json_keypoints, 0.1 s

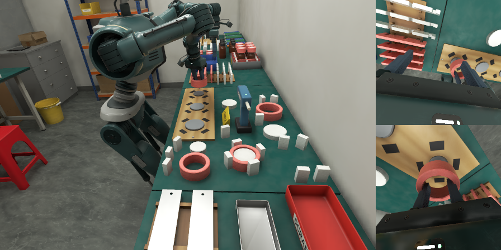R 289 186 97, 13 16 -98, -82 58 -2, 39. L 373 309 207, 2 -1 -100, 1 -100 1, 110. Base. Camera 387 -942 513, -14 84 -52, 99 11 -8
{"right": {"points": [273.2, 167.6, 214.1, 312.9, 169.5, 97.1, 265.0, 203.3, 96.1]}, "left": {"points": [370.9, 310.7, 326.8, 373.5, 244.0, 207.8, 372.3, 373.9, 205.9]}, "base": [0.0, 0.0, 0.000]}

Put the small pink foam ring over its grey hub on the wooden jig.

{"right": {"points": [273.4, 166.8, 183.0, 314.2, 169.0, 66.1, 263.8, 203.6, 65.1]}, "left": {"points": [371.0, 310.7, 326.7, 373.7, 244.0, 207.7, 372.5, 374.0, 205.8]}, "base": [0.1, 0.1, 0.000]}
